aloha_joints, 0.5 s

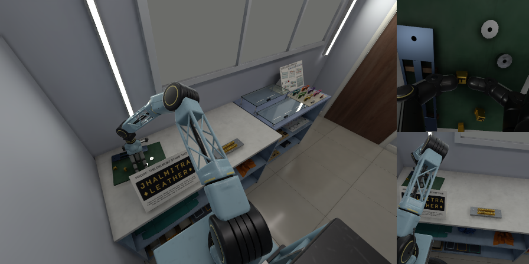R joints 12 66 40 83 -51 50 -131, 810 174 831, 0 0 -100, -100 5 0, 15, tips 0 -20 158, 30 125 157, 0 18 161, -30 122 159. Torso joints 574. Base. Camera 11 161 1730, 62 -37 -69, -52 -86 0
[0.203, 1.158, 0.705, 1.449, -0.888, 0.868, -2.293, 0.10, 0.000, -0.020, 0.158, 0.030, 0.125, 0.157, 0.000, 0.018, 0.161, -0.030, 0.122, 0.159, 0.574, 0.000, 0.000, 0.000]

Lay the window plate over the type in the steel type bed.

[0.203, 1.158, 0.704, 1.449, -0.888, 0.867, -2.292, 0.00, 0.000, -0.013, 0.154, 0.030, 0.123, 0.159, 0.000, 0.005, 0.155, -0.030, 0.123, 0.158, 0.574, 0.000, 0.000, 0.000]
